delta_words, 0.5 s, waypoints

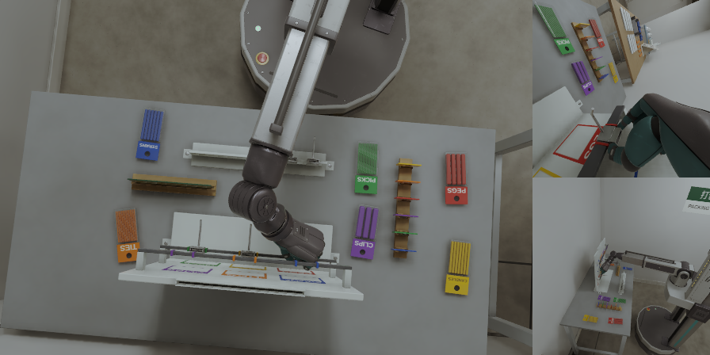R 75 1121 -58, -7 83 -56, 100 2 -9, 9, tips 15 25 122, 15 66 123, 7 32 70, -7 28 65, -17 31 56. Base. Camera 2066, 0 99 10, 100 0 0

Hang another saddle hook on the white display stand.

R right 0 open 12t500494500i500511500m499502510r499502509l500501510 B500500500
